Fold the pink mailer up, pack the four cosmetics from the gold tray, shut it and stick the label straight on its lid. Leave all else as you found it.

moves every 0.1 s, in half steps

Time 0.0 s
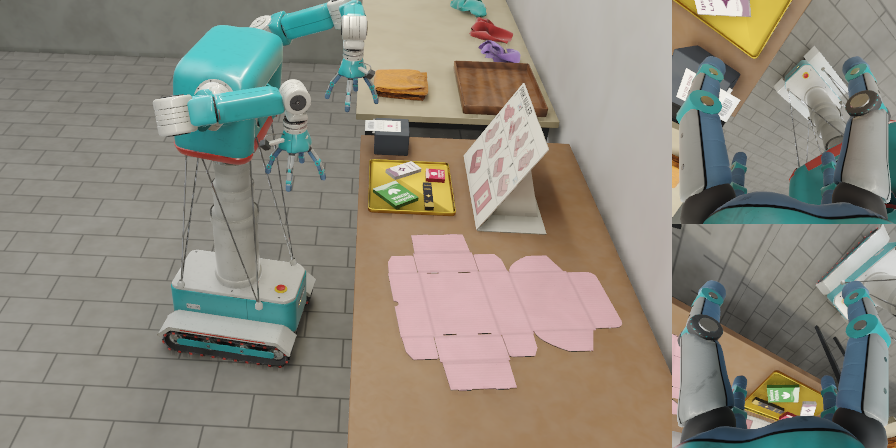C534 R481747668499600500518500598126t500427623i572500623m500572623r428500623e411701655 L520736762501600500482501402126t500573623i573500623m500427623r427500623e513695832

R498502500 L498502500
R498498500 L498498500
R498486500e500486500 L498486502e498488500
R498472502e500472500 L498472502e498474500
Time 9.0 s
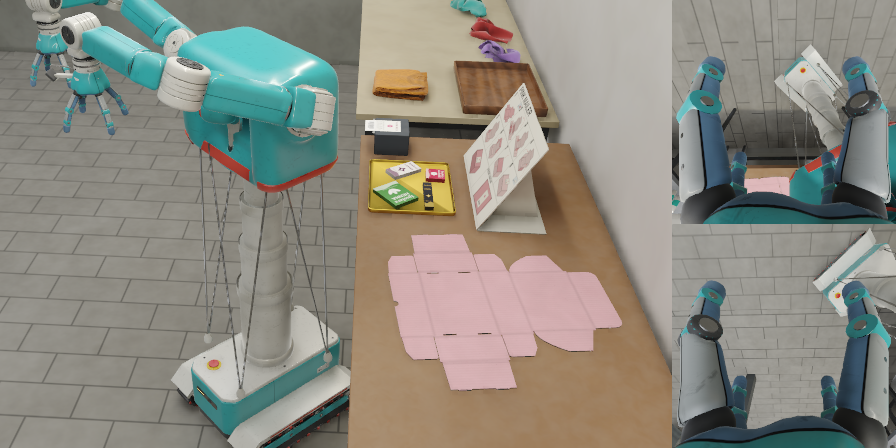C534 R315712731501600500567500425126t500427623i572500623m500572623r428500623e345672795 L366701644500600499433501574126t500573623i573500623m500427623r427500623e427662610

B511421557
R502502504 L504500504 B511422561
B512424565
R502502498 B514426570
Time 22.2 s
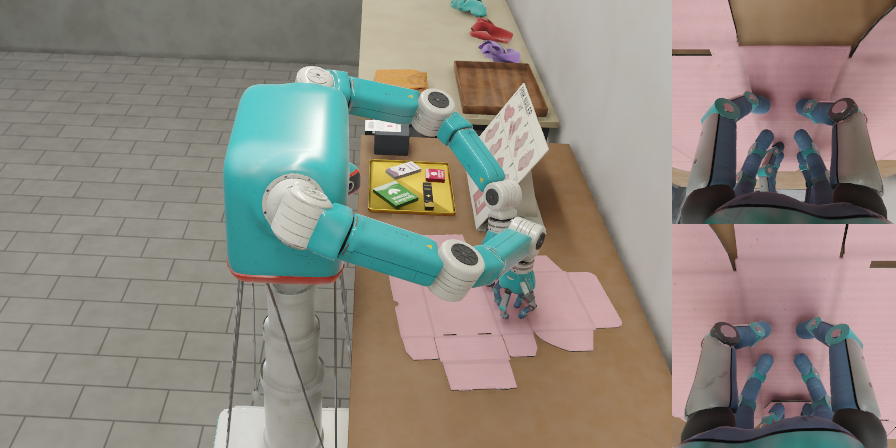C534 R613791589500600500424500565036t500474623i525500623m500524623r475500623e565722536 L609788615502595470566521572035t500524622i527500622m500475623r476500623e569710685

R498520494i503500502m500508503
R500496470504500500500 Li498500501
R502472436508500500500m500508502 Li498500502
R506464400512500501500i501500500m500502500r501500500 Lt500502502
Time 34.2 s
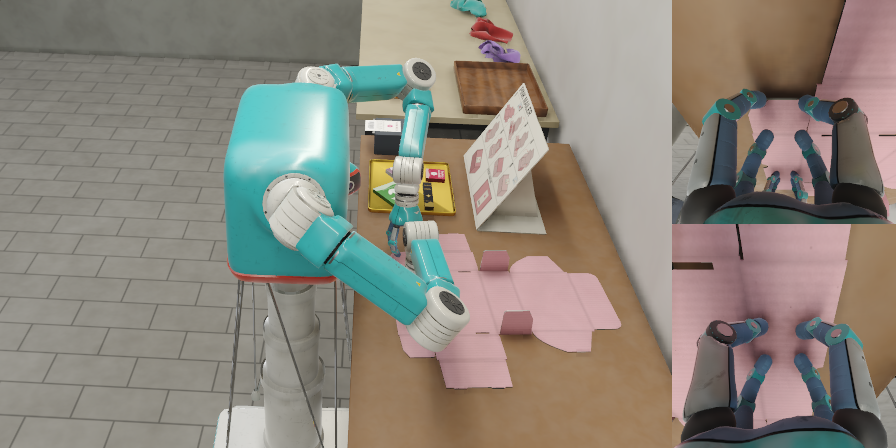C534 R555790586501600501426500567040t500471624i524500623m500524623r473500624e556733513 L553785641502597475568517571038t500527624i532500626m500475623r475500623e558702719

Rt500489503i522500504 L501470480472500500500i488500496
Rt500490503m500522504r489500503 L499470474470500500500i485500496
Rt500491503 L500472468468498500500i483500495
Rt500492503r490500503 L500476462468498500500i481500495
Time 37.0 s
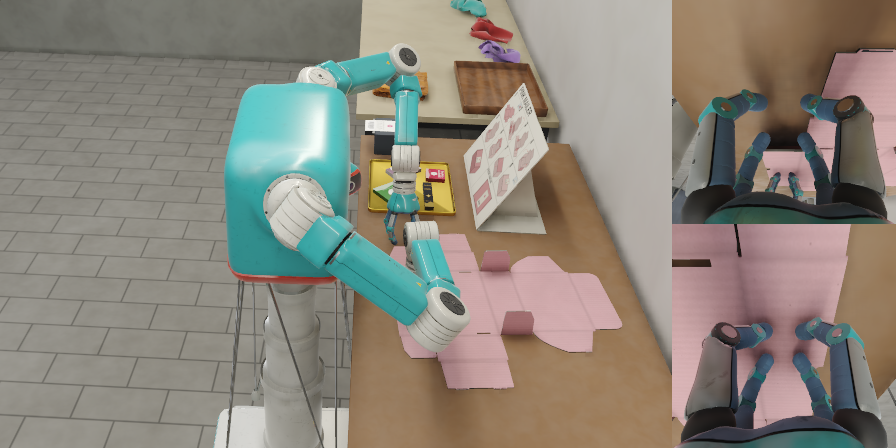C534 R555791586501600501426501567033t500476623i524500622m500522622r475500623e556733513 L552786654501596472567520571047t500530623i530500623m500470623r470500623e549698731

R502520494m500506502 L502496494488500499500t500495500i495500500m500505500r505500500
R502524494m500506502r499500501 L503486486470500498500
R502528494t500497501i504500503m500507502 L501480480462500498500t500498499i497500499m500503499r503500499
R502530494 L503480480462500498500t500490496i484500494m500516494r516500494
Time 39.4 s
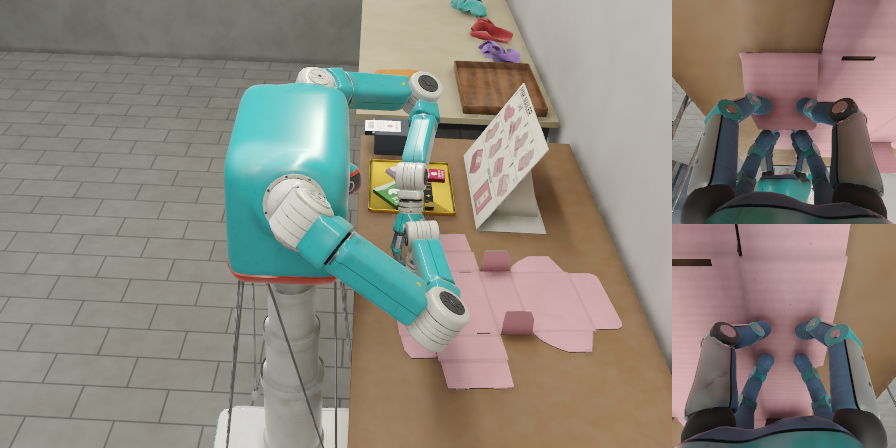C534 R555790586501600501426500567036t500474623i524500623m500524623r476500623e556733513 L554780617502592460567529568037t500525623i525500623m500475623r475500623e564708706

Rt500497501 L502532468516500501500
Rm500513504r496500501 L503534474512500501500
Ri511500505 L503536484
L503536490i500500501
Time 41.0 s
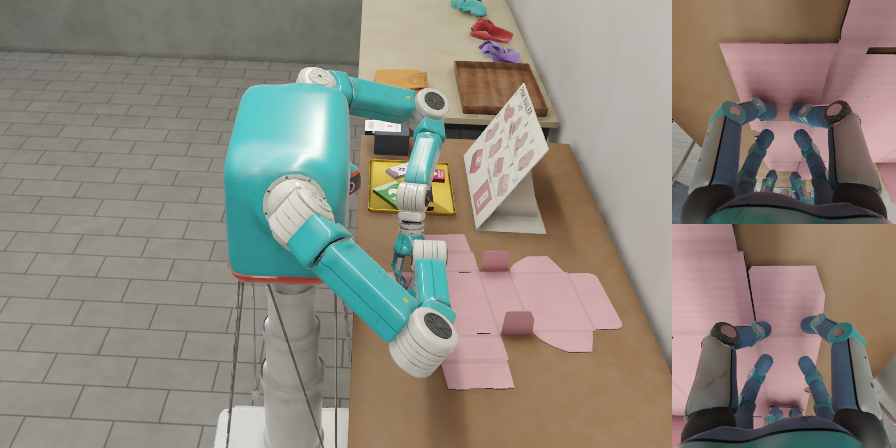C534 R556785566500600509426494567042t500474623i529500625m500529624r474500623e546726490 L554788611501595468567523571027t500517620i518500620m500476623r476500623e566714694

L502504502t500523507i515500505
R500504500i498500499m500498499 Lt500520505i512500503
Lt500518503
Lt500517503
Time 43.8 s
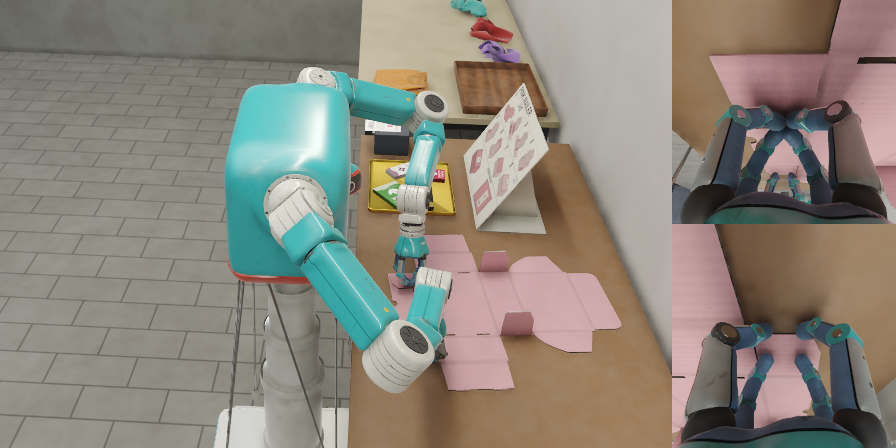C534 R556791551500599514425491566036t500476623i524500622m500525623r475500623e534722477 L555790611502595469567522571011t500513616i511500617m500488618r489500617e566715694

Lt500523510
L502512502t500524509i518500506
Lt500525508i518500506
Ri503500502 Lt500527507i519500505
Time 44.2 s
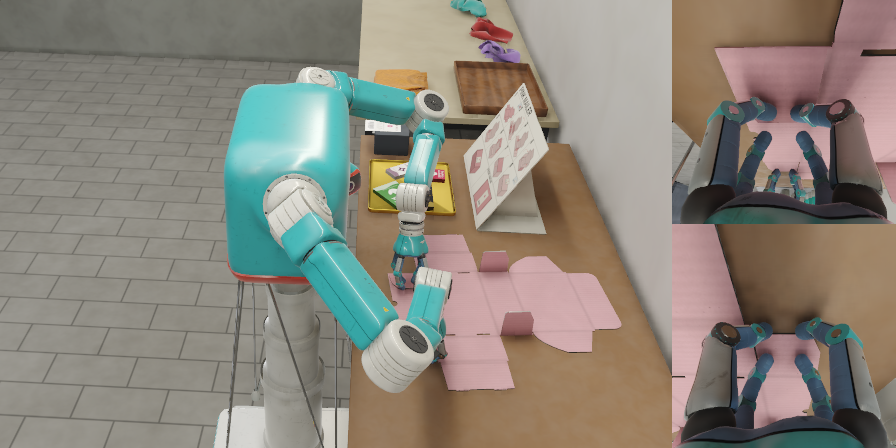C534 R556791551500599514425491566036t500476623i524500623m500525623r475500623e534722477 L554788610502595468567522570032t500518619i519500620m500472623r473500623e566715694

R498512504t500497501 Lt500528507i520500505
R497510510 Lt500529507i520500505
R497510516i504500502 Lt500529506i520500505
R497510520 Lt500530506i520500505
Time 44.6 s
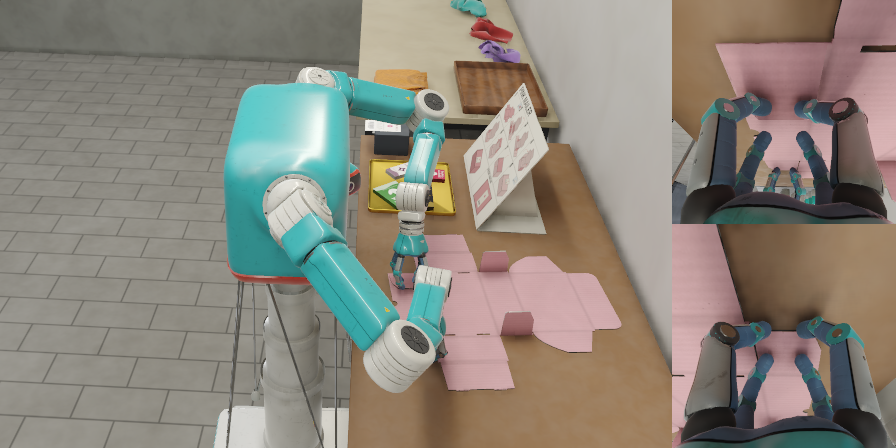C534 R557791552500599513425492566038t500474623i526500623m500525623r475500623e535722478 L554788610502595468568522570037t500523621i525500621m500472623r472500623e566715694

R495510524 Lt500530505i519500505
R493512524504500502500 Lt500529504i519500504
R493512520i498500501 Lt500520503i513500503
Rt500501500i496500501 Lt500518503i512500503
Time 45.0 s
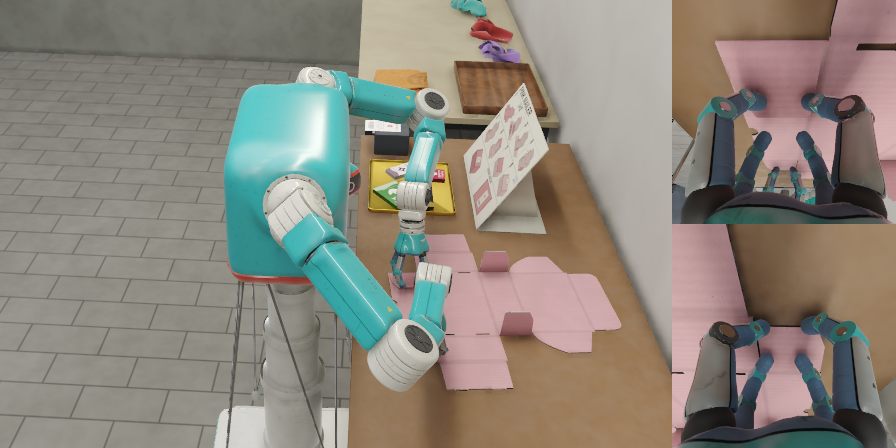C534 R557790553500599512425492566039t500473624i531500624m500525623r475500623e537723479 L555787610502595469568521571045t500531623i531500623m500472623r472500623e567714694

Rt500502500i494500501 Lt500517503i511500503
Ri493500501 Lt500516503
Rt500503500i492500501 Lt500515503i510500503
R491512512i491500500 Lt500514503
R488510507t500503499i490500500 Lt500513503
R488504505508502500500t500504499i489500499 Lt500512503i509500503
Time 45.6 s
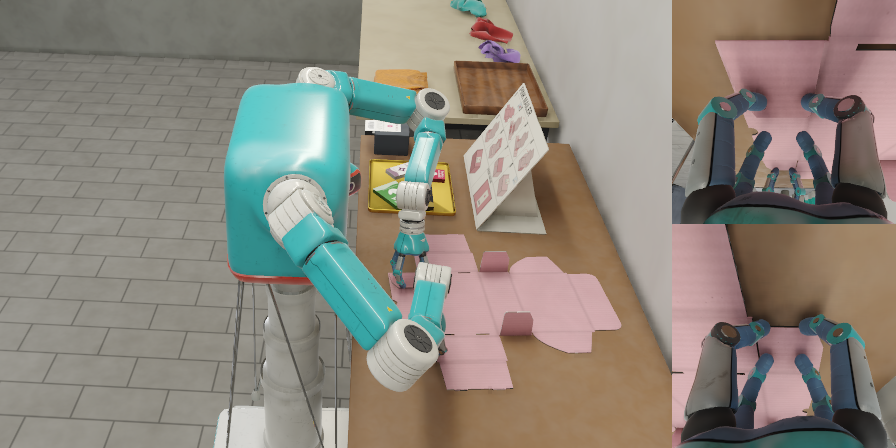C534 R556790553500599512425492565038t500473624i528500625m500525623r475500623e536723479 L555787610502595470568521571045t500531623i531500623m500472623r472500623e567714694

R490498507510502501500t500504498i490500498 Lt500511503
R493490510516502503500 Lt500510503i508500503
R495480512520502503500t500504498i491500497 Li507500503
R497474514522502501500t500501500i489500496 Lt500509502
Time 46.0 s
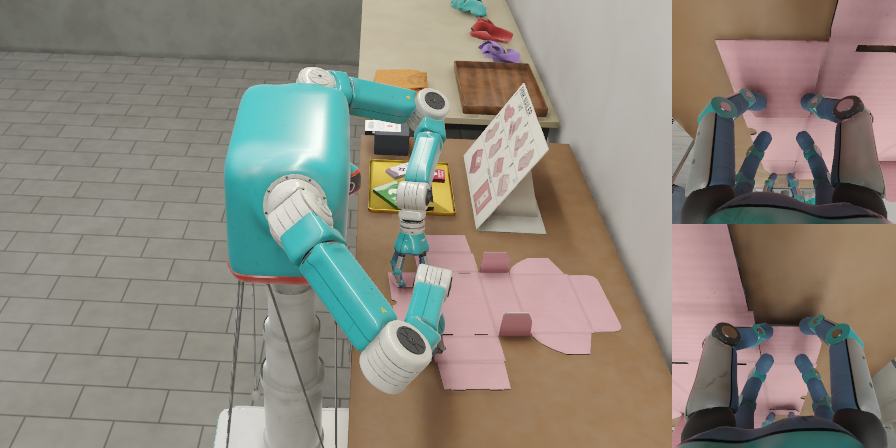C534 R555787553499598521425485565035t500477622i529500626m500525623r475500623e533721476 L555787610502595470567521571045t500530623i531500623m500472623r472500623e567714694

R497472516526502501500t500499501 Lt500508502i506500503
R499470520528500502500t500498501i486500495 Lt500507502
R497470524530500502500i484500494e479478481 Li505500503
R494474528532502502500i482500494 Lt500506502
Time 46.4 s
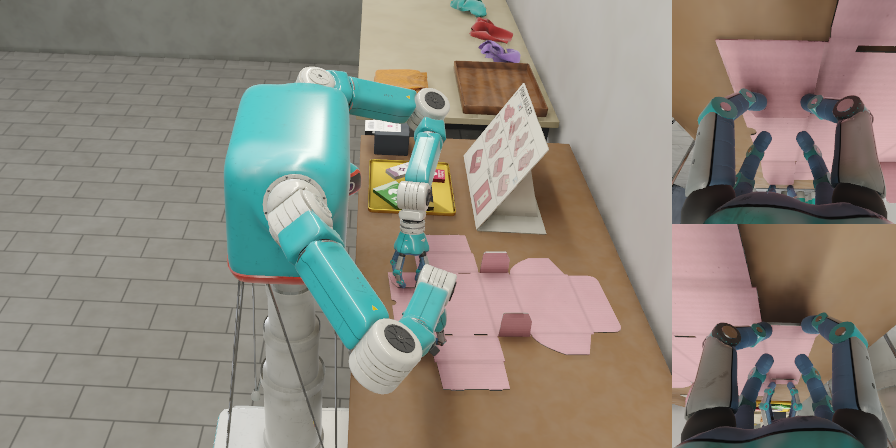C534 R555780555498592538425473561036t500476623i531500624m500525623r475500623e528716471 L555787610502595470568521571045t500530623i531500623m500472623r472500623e567713694

R496476534534502502500i481500494
R496482542530502502500i481500494 Lt500505502i504500503
R497490548524502501500i481500494 Lt500504502
R497502552516502501500t500498501i481500495 Li503500503
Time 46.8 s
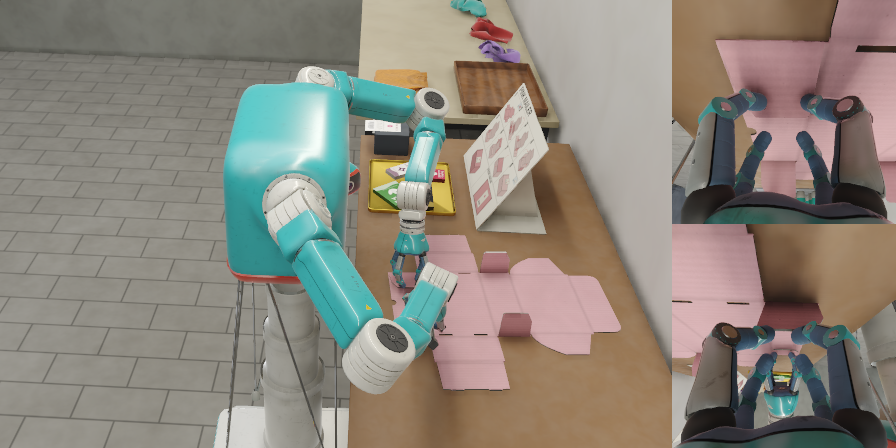C534 R555773562499585553426464556032t500480620i516500619m500525623r475500623e526714469 L555787611502595470568521571044t500530623i531500623m500472623r472500623e567713694

R495512550i499500501 Lt500503502
R489524549496500506500t500492504i509500504 Li502500503
R491532548486500505500t500490505i512500504 Lt500502502
R500522542482500501500t500498501i512500504 Lt500502501i501500502
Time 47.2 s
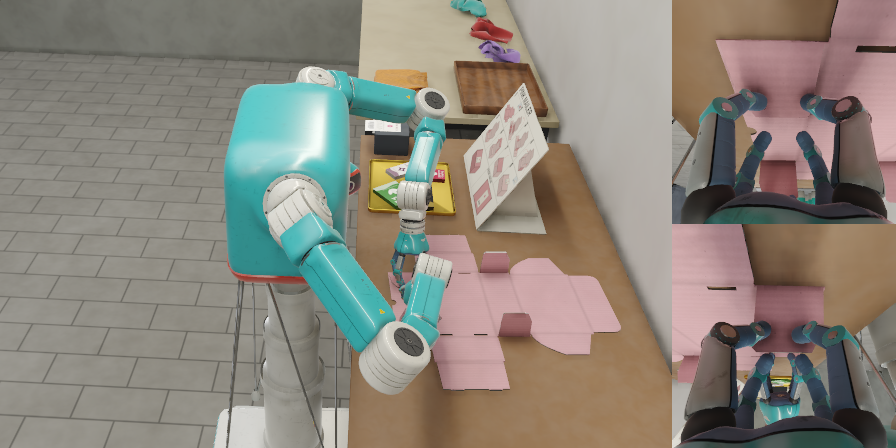C534 R554777572497588548426466558039t500473624i521500622m500525623r475500623e533722476 L555787611502595470568521571044t500530624i530500624m500472623r472500623e567713694

R500520538482500499500t500501500i509500503 Li501500502
R500522536482500499500t500502499i507500502 Lt500501501
R500528536482502499500 Lt500501501i500500502
R500530532484502499500e537520550
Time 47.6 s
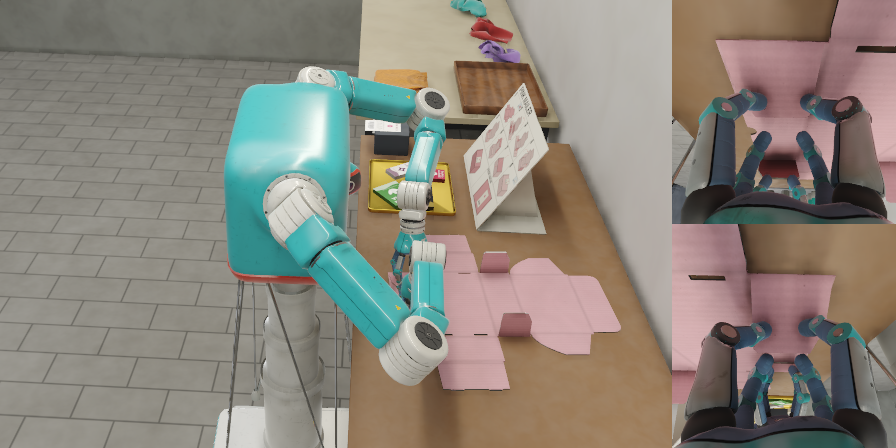C534 R554782579498593536426475563037t500475623i528500624m500525623r475500623e542729488 L555787611502595470568521571044t500530624i530500624m500472623r472500623e567713694

R501532526488500499500 Lt500500501i499500502
R501534518492500500500i499500500
R501538510 Li498500502
R502532504i498500500 Lt500499501
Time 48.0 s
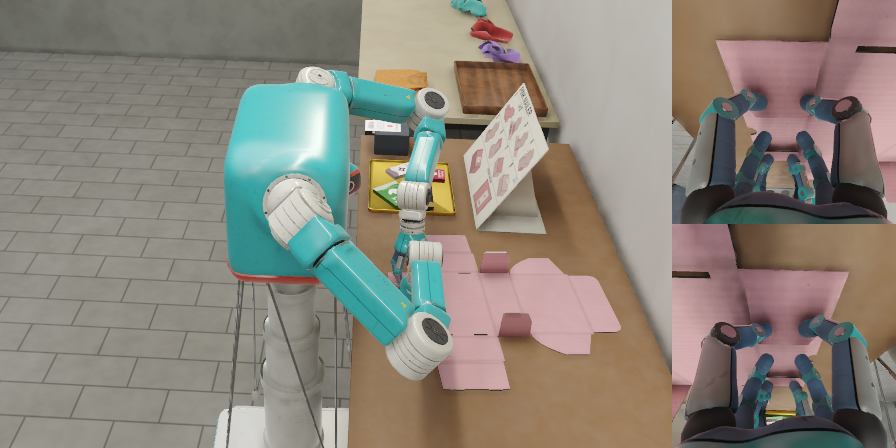C534 R553787582498595531426478564037t500475623i527500623m500525623r475500623e546733494 L555787611502595470568521571044t500530624i530500624m500472623r472500623e567713694

Ri499500501 Lt500499500i498500501
Ri499500501
R502522502i498500502 Li498500501
hold
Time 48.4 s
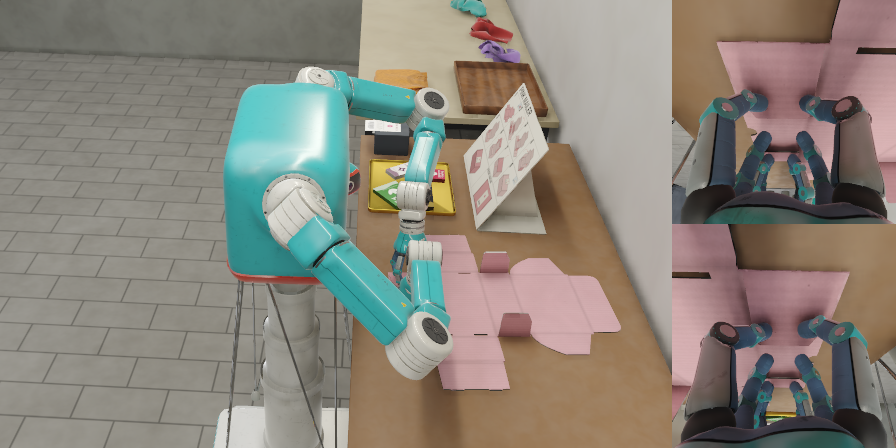C534 R553788582499595530426479564036t500476622i526500622m500525623r475500623e546733495 L555787611502595470568521571043t500529623i529500623m500472623r472500623e567714694

R498502496500500500500t500499501 L500510508500500502500t500509501i507500502m500491500r491500500
R497468484494502502500i498500502 L495476522506502502500t500520500i519500501m500483500r483500500e505468510
R496440464488504499500 L500446534512504501500t500528499i529500500m500480500r480500500e509440513
R495438440486502497500 L508438544514502499500t500516499i522500498e507430522
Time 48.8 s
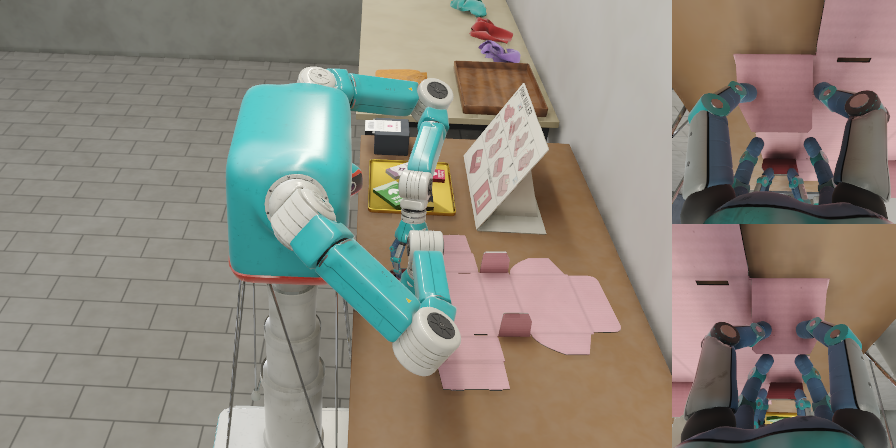C534 R553779577500597523427484566037t500475623i525500624m500525623r475500623e547728493 L555780616500597477569517571079t500549623i547500625m500457624r457500624e568707695

R508450430486500499500 L538452534522500499500t500505499i508500498
R532456432488500501500i500500499 L586464505530500500500t500498500i499500499
R552472425490500501500 L604484470530502502500
R563494411494500500500 L588512439520502501500
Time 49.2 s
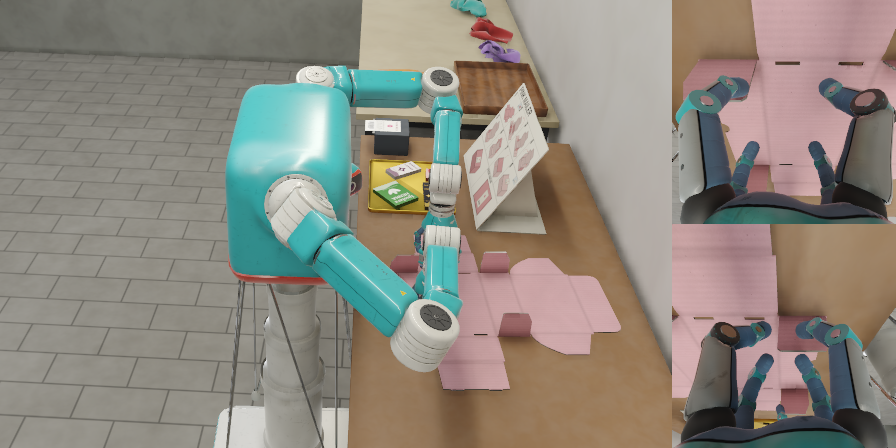C534 R562771560499599515427489568037t500475623i524500623m500525623r475500623e545716483 L573774616500600496569503573085t500550623i550500623m500452623r452500623e570696688

R566512401496500500500 L564540421510500501500t500499500
R564522393e453466453 L545560414
R562528391e456470461 L526566425
R560532391e462480470 L511562447
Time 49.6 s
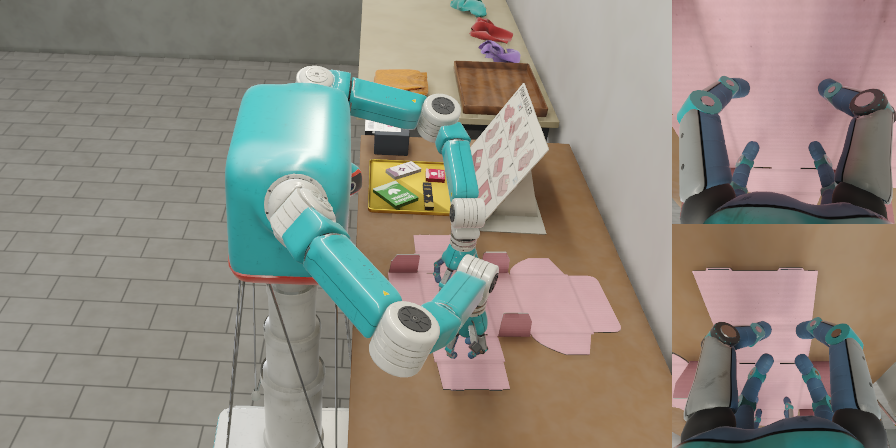C534 R576776536499599514427490568037t500475623i524500623m500525623r475500623e535708473 L581786599499600499569501573084t500549623i549500623m500451623r452500623e570705667

R547542412e477498485 L502554470
R527560447 L499546488
R511568477 L498534498
R504560494 L496530502
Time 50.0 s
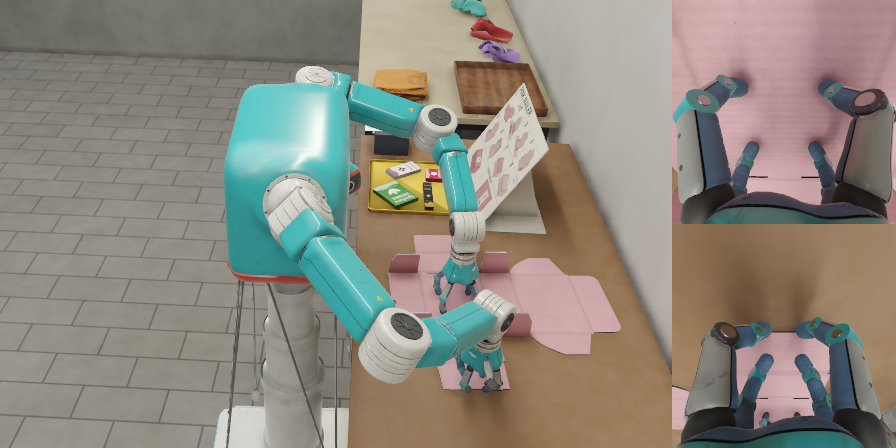C534 R581788526499599514427490568037t500475623i525500623m500525623r475500623e532711472 L582790596500600499569501573085t500549623i551500622m500451623r452500623e568710662

R504542504 Lt500499501i498500501
R501520514 Li497500502r498500501
R499508520
R501508522
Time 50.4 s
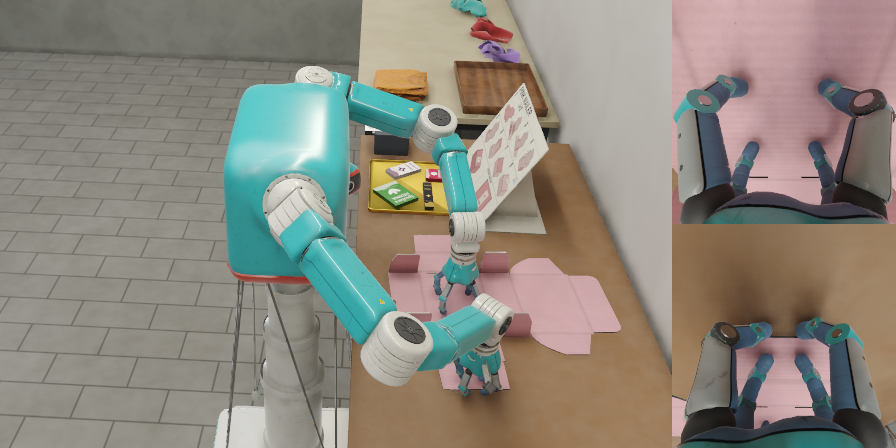C534 R581791529500599513427491568037t500475623i524500623m500525623r475500623e533714473 L582790596500600500569500573085t500549623i551500622m500451623r452500623e568710661

R501508518i501500501 Li496500502
R499508512
Ri501500501
Ri501500501 Li495500502r497500501
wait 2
R498504506 Li494500502
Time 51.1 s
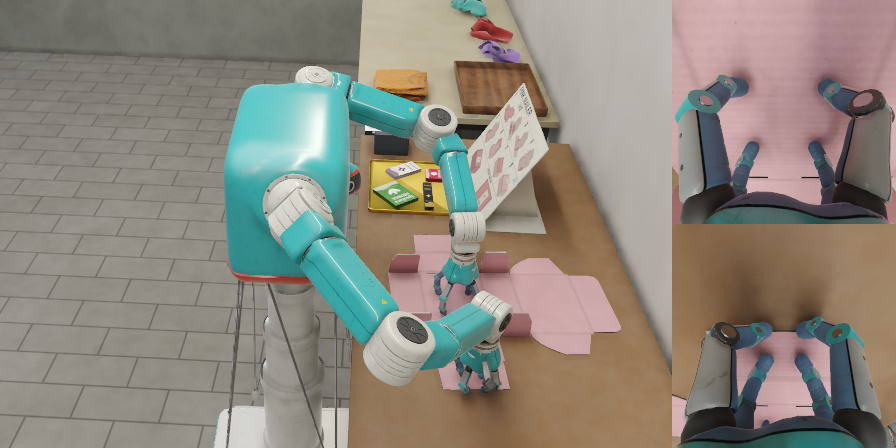C534 R582791530500599513427491568037t500475623i525500623m500525623r475500623e534715474 L582790596500600500569500573084t500549623i551500623m500451623r452500623e568710661

R498502504506500500500 Lr496500501
R498496502518500501500
R498492500532500502500 Lt500498500m500499500
R498488498538500502500 Li493500502
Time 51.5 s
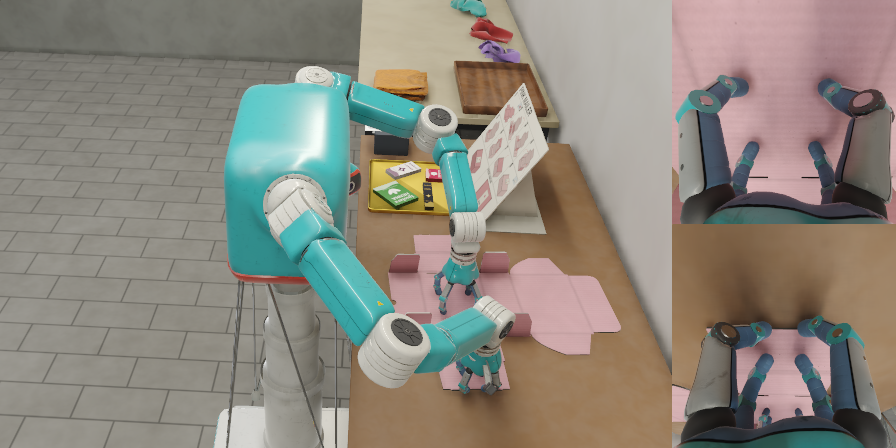C534 R582790530499597525427483566037t500475623i527500624m500525623r475500623e531714472 L582790596500600500569500573084t500549623i551500623m500451623r452500623e568710661

R498488498538500502500
R498488500538500502500i498500500 Lr495500501
R498490500538500502500 Li492500502
R498490502540500502500i496500499
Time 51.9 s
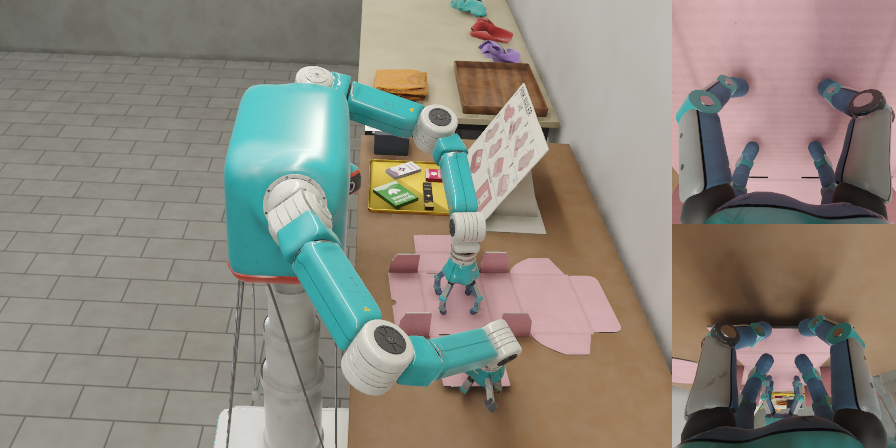C534 R582787529499587550427465559037t500475623i528500624m500525623r475500623e524715469 L582790596500600500569500573085t500549623i551500623m500451623r452500623e568710661

R498490502540500502500 Lm500501500
R498490504540500502500i495500499 Li491500502m500501500
R498492506538500502500i495500499 Lr494500501
R498490508540500502500i495500499
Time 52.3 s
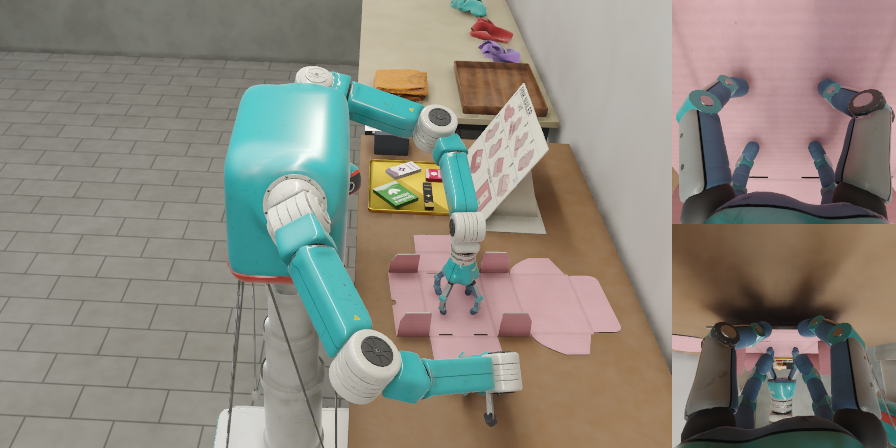C534 R582784528498570571428450547037t500475623i527500624m500525623r475500623e520720468 L582790596500600500569500573084t500549623i550500623m500451623r452500623e568710661

R497486510540500502500i495500499
R499482514536500502500 Li490500501
R501482516532500500500i497500500
R501482520528500500500 Lr494500501
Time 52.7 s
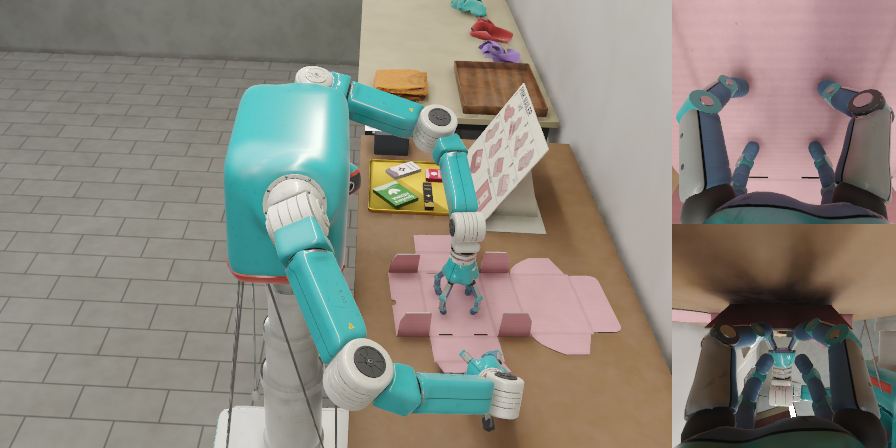C534 R581779529498550587428439533037t500475623i522500622m500525623r475500623e517726469 L582790596500600500569500573084t500549623i550500623m500451623r452500623e568710661

R499484522522500501500 Lr494500501
R499486524518498503500i500500501
R501490522514498501500i501500501 Li490500501
R499496516i502500501 Li489500502m500499500r493500501
